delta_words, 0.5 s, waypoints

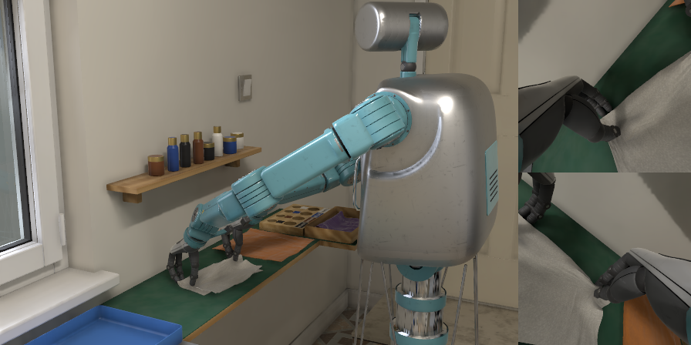R -81 644 1794, 0 100 0, -78 0 62, 0, tips 15 39 125, 22 52 126, 4 51 126. L -211 663 1660, 1 100 -1, 79 -1 -62, 30, tips 15 -19 125, 21 -64 126, 4 -64 125. Base. Camera 678, 0 21 98, 100 1 0

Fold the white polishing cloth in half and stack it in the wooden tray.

R right 0t501513496i499490496m501496498 L right 0 tipaway 0 close 21t500487500i500511500m500509500 B500500500
